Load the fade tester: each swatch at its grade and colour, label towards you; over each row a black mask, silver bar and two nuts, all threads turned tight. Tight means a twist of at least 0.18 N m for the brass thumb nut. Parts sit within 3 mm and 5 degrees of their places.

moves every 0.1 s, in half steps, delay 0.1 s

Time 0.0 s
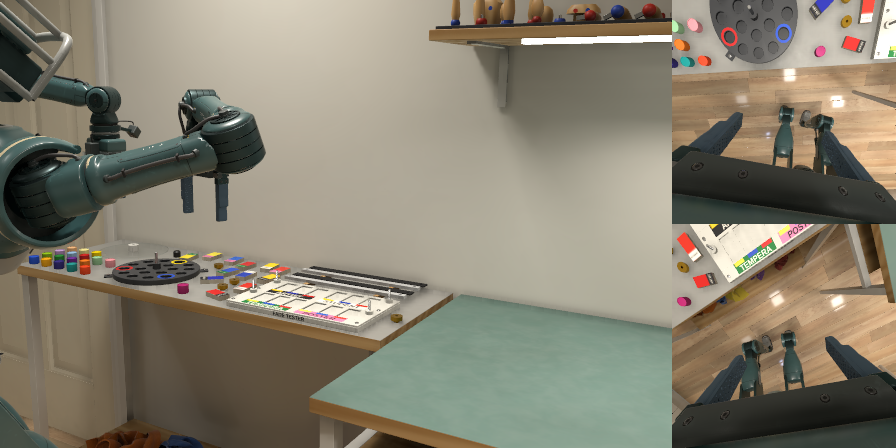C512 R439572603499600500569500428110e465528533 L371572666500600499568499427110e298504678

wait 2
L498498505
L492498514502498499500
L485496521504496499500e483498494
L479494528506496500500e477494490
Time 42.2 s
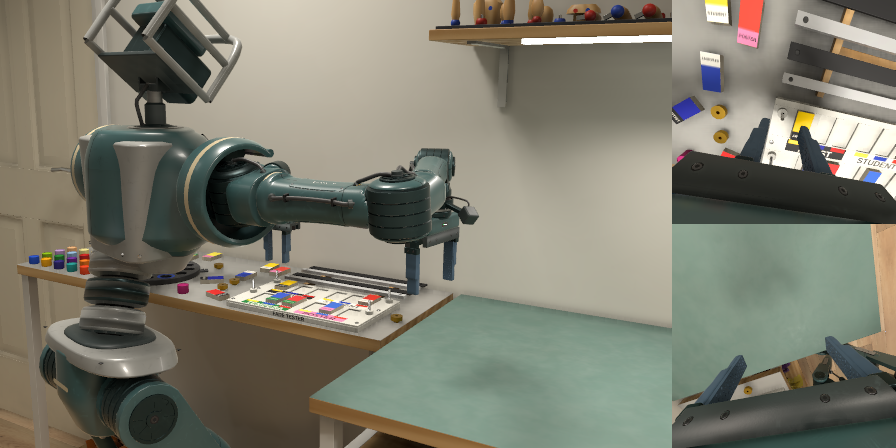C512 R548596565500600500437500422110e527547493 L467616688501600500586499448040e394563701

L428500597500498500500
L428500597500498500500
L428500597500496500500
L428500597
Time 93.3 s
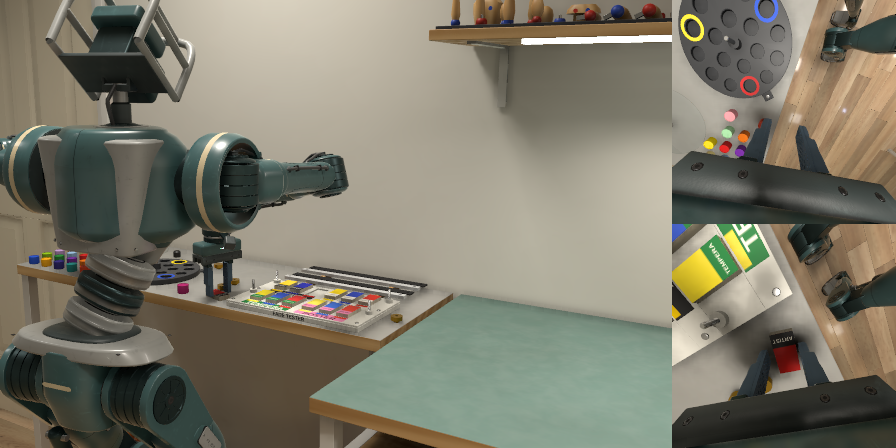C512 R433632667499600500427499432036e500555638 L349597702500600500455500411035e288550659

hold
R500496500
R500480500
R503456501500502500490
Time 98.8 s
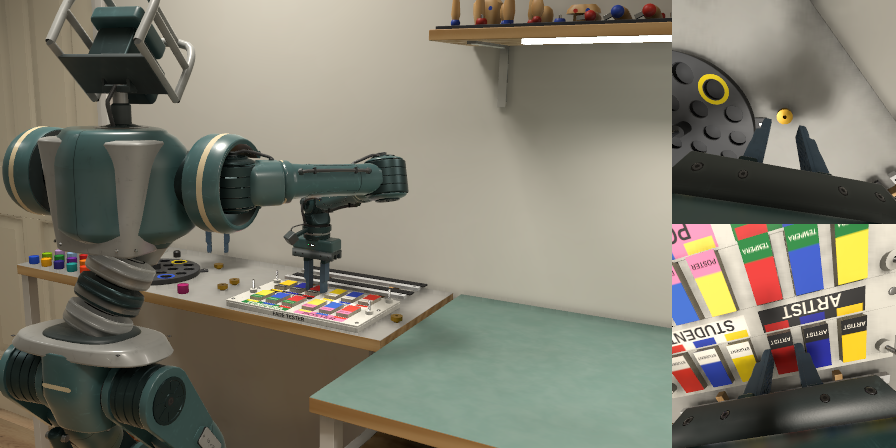C512 R492629666499600500414499550034e530552604 L425622734500600500600500501035e361563693

hold
R500496500
R500480500
R501460504500494500500
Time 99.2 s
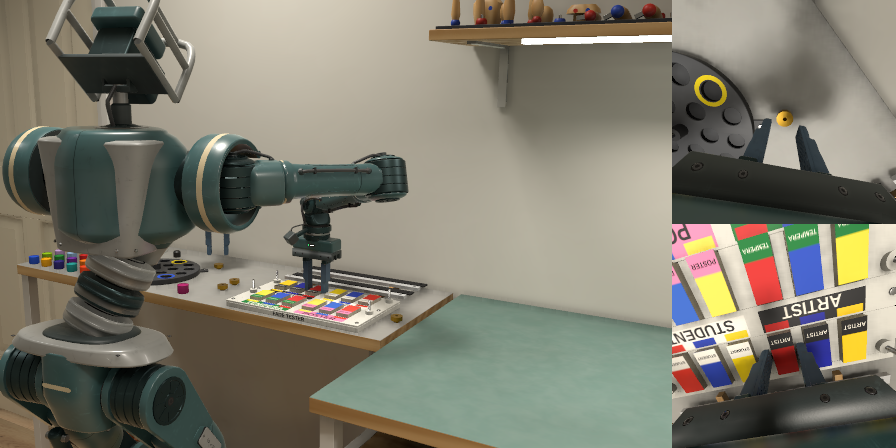C512 R492629666499600500414499550035e530552604 L425623734500600500600500501035e361563693

R503448518500472500500
R507452534500448500500e489476521
R508470548500432500500e485484532 Le500492500
R510488554500422500500e480494538
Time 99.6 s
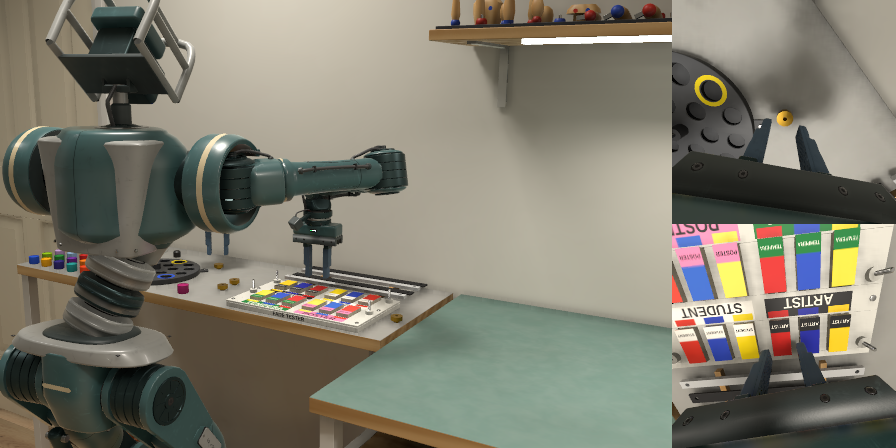C512 R493620670499600500405499532035e529548606 L425623734500600500600500501035e361564693

R510500554502420499500
R510502554502420499500
R511500556502418499500
R511498556500416500500
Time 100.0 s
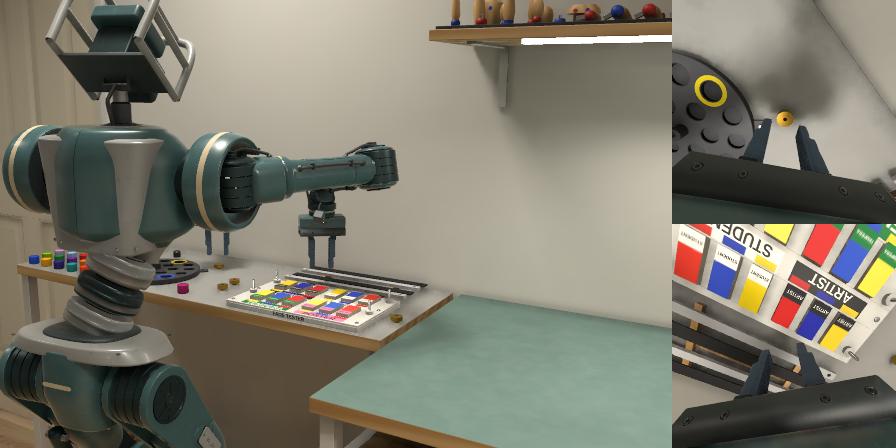C512 R495618682499600500403499476035e524548614 L425624734500600500600500501035e361563693

R511500556500418500500
R510502552502422499500
R508504542502438499500
R507506529501456497500
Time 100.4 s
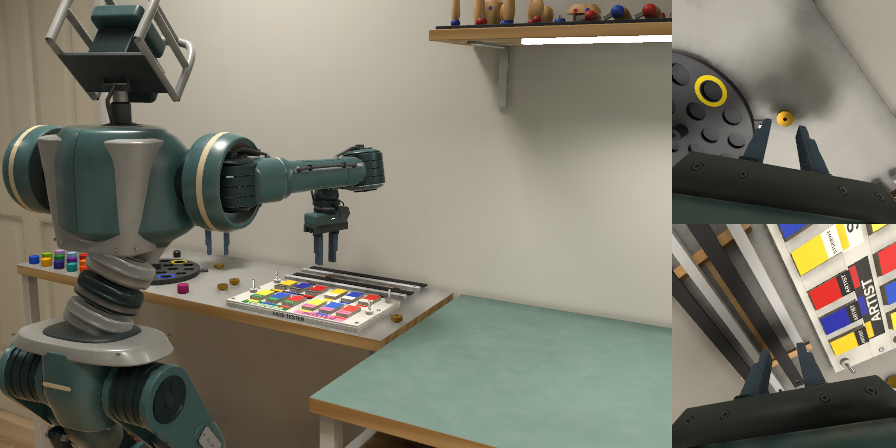C512 R498618694499600500434499425035e518550622 L425623734500600500600500501035e361563693

R503506514502476499500
R501504504
R502502499500500500500
hold
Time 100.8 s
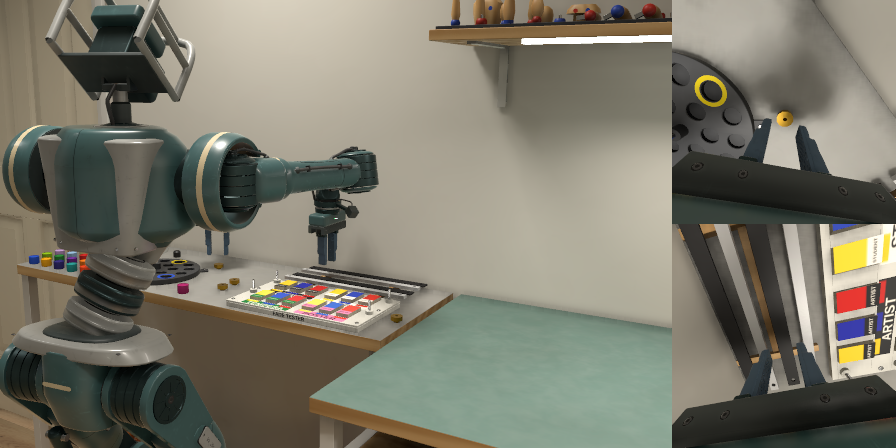C512 R499619698499600501451500413035e516551625 L425623734500600500600500501035e361563693

hold
R519506488 L503514501
R541514478 L503528501
R560522466500502500500 L503536501
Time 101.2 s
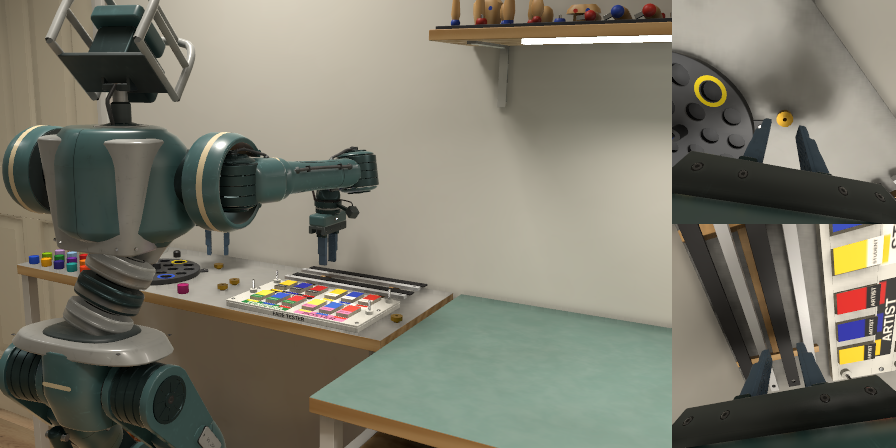C512 R500620697499600500450500413035e517551624 L425624734500600500600500501035e361563693

R563526463498502501500 L501532502
R550532470 L500528500502502499500
R530536484 L500520500
R512534493 L498510501500500500500
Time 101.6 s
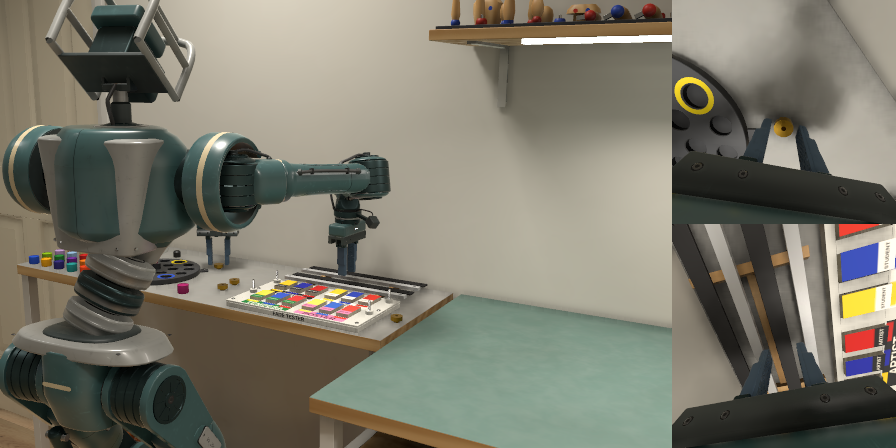C512 R512626690499600500449499414035e522553617 L425631734501600500600499500035e362566693

R504526499
R500516500
hold
hold
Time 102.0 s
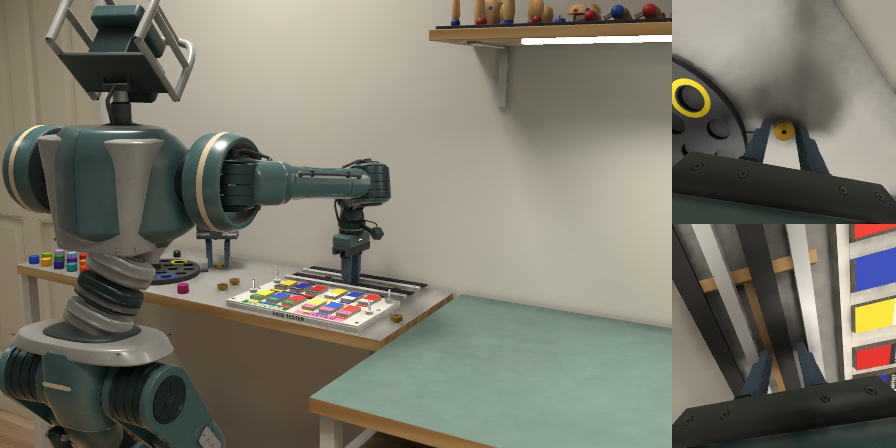C512 R514631689499600500449499414035e522556617 L425633734501600500600499500035e362567692

R500500500500500500484 L500500500500500500465
hold
hold
hold
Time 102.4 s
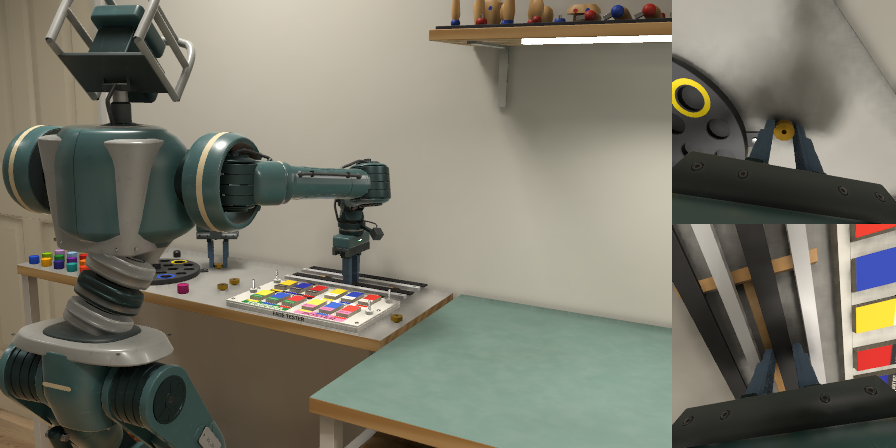C512 R514631689499600500449499414024e522556617 L425633734501600500600499500026e362567692

hold
hold
R500476500500500500493 L500480500
R497450497500500500504e507466491 L498456501500498500500
R488432481e517458478 L486430503500488500500
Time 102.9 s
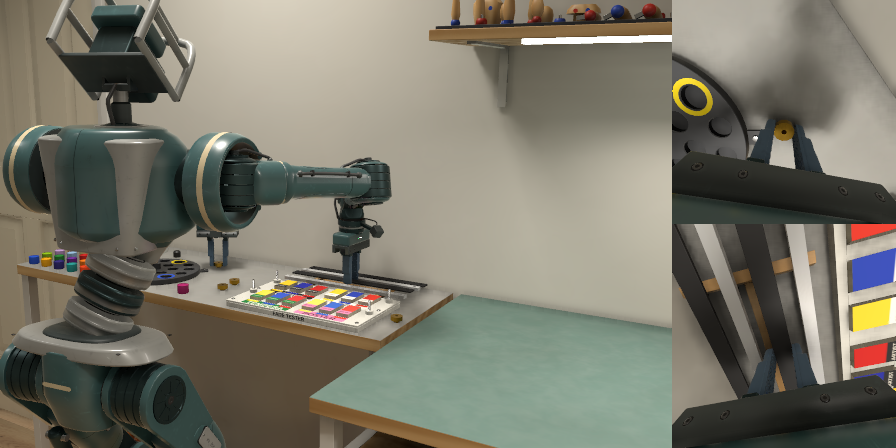C512 R514628689499600500449499414023e522556617 L425630734501600500600499500025e362567693

R476432460 L471420507499474498500
R464452437 L439430513500448500500e443470507
R455476423 L415450518500428500500e429472504
R449494415 L408472519498424501500
